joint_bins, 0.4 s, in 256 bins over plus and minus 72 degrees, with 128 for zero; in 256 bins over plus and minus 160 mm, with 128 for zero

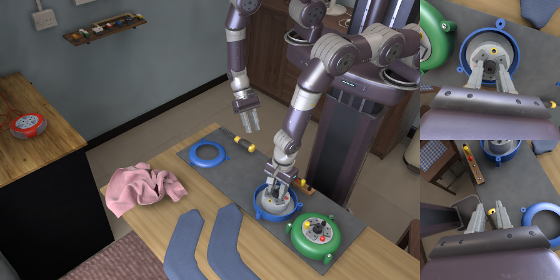R joints 26 35 68 82 85 37 -7, 323 -167 128, 16 59 -79, 97 -26 0, 27. L joints -16 76 -1 92 0 12 -159, 458 73 79, 1 0 -100, 7 -100 0, 31. Torso joints 871. Base. Camera 1125 474 976, -50 -55 -67, -74 67 0

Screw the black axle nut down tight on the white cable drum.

128 128 128 128 128 128 128 72 128 126 131 127 129 127 213 85 128 128 128 128
